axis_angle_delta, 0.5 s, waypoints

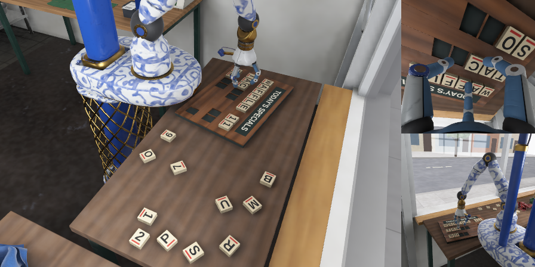R 352 195 61, -1 2 -100, 28 96 2, 64, tips 0 -39 147, 35 20 147, -35 21 147. Base. Camera 658 -837 777, -31 65 -69, 90 43 0

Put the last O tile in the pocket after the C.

position: 1.6 -10.0 1.1; rotation: -0.01 0.01 -1.00 53.4; gripper: 6.3; thumb: 0.0 0.0 0.0; index: 0.0 0.0 0.0; middle: 0.1 -0.2 0.0
base: 0.0 0.0 0.0
